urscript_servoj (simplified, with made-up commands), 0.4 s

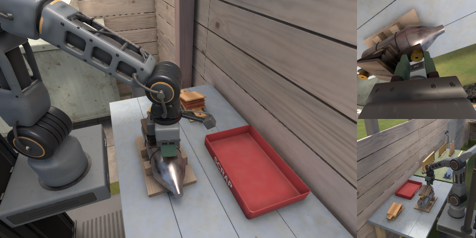R joints 25 1 121 0 59 170, 375 -144 174, 0 0 -100, -26 -97 0, 33. Torso joints 429. Camera 290 -488 564, 24 73 -64, 95 -32 -1
servoj([0.4297, 0.0117, 2.1042, 0.0030, 1.0268, 2.9717])
rq_move(164)
set_torso([0.429])

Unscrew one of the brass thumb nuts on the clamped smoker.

servoj([0.4308, 0.0315, 2.1274, 0.0030, 0.9830, 2.9748])
